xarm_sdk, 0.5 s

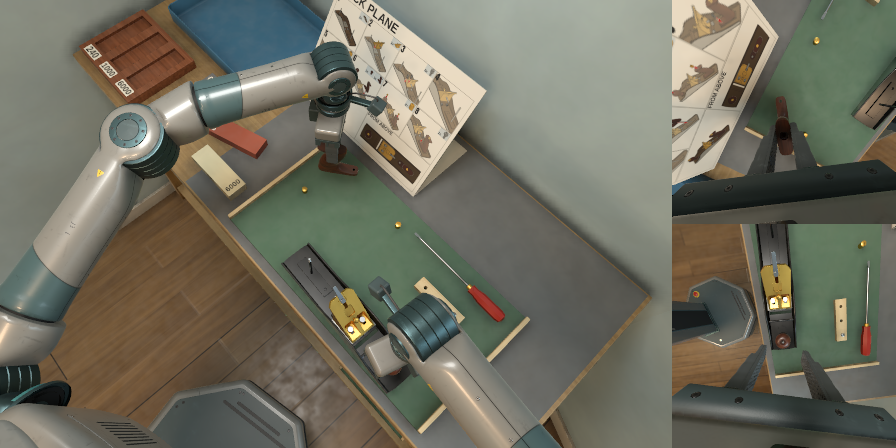R 480 -244 160, 1 0 -100, 87 -50 1, 64. L 777 101 126, 0 0 -100, -91 -41 0, 24. Base. Camera 324 -221 1012, 32 23 -92, 57 -82 0
right.set_servo_cartesian([480.4, -244.0, 160.0, 179.6, -0.2, 60.1])
right.set_gripper_position(428)
left.set_servo_cartesian([776.7, 101.0, 125.5, -179.8, 0.1, -65.7])
left.set_gripper_position(158)
base.move(0.0, 0.0, 0.0)

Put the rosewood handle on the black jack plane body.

right.set_servo_cartesian([480.2, -243.9, 160.1, 179.5, -0.1, 60.1])
left.set_servo_cartesian([665.4, 41.0, 183.7, -179.9, 0.0, -89.0])
left.set_gripper_position(90)
